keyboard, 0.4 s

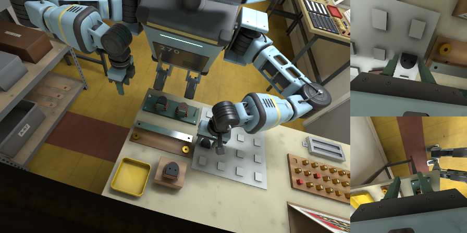R -123 540 462, 0 100 0, 23 0 97, 46. L 223 630 287, 2 100 0, -97 2 24, 53. Base. Camera 650, 13 84 53, 99 -15 0

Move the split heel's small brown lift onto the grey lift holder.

L> a2 r19 w3
